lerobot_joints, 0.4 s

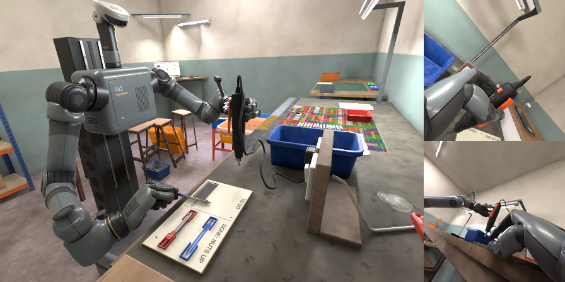R joints -6 20 26 101 125 -76 -71, 492 -268 21, 43 84 -34, 29 23 93, 0, tips 17 38 123, 24 52 125, 6 45 64, -14 43 57. L joints 40 32 -46 107 5 -24 135, 618 -99 221, 14 -99 -2, -99 -14 -1, 40, tips 16 -18 124, 26 -75 124, 6 -75 125, -13 -39 59. Torso joints 500. Base. Camera 816 -664 370, -42 83 -37, 90 43 -5
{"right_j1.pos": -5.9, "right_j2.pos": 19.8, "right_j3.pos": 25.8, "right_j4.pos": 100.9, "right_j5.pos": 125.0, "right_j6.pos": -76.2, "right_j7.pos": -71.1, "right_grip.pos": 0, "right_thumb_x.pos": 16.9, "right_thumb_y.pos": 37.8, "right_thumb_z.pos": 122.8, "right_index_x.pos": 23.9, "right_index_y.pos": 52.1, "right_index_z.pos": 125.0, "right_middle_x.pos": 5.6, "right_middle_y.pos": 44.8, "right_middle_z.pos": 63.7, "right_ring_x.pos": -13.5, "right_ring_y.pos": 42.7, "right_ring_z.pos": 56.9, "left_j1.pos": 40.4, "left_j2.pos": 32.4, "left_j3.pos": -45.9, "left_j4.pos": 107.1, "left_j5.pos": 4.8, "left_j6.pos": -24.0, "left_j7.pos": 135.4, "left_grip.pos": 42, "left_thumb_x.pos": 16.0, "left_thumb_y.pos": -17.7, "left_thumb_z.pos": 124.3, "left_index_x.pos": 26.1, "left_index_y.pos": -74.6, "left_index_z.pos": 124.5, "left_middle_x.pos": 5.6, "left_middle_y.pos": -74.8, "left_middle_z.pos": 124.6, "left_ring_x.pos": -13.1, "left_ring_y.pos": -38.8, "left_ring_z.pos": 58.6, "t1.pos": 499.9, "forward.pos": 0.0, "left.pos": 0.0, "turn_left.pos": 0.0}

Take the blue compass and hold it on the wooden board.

{"right_j1.pos": -6.0, "right_j2.pos": 19.8, "right_j3.pos": 25.9, "right_j4.pos": 101.0, "right_j5.pos": 125.0, "right_j6.pos": -76.2, "right_j7.pos": -71.1, "right_grip.pos": 0, "right_thumb_x.pos": 19.3, "right_thumb_y.pos": 45.1, "right_thumb_z.pos": 120.7, "right_index_x.pos": 23.0, "right_index_y.pos": 44.8, "right_index_z.pos": 122.1, "right_middle_x.pos": 5.6, "right_middle_y.pos": 44.8, "right_middle_z.pos": 63.6, "right_ring_x.pos": -13.4, "right_ring_y.pos": 42.7, "right_ring_z.pos": 56.9, "left_j1.pos": 40.4, "left_j2.pos": 32.4, "left_j3.pos": -45.8, "left_j4.pos": 107.2, "left_j5.pos": 4.7, "left_j6.pos": -24.1, "left_j7.pos": 135.4, "left_grip.pos": 26, "left_thumb_x.pos": 19.2, "left_thumb_y.pos": -36.3, "left_thumb_z.pos": 121.0, "left_index_x.pos": 25.1, "left_index_y.pos": -64.9, "left_index_z.pos": 122.9, "left_middle_x.pos": 5.6, "left_middle_y.pos": -66.8, "left_middle_z.pos": 122.6, "left_ring_x.pos": -13.4, "left_ring_y.pos": -39.5, "left_ring_z.pos": 58.2, "t1.pos": 500.1, "forward.pos": 0.0, "left.pos": 0.0, "turn_left.pos": 0.0}
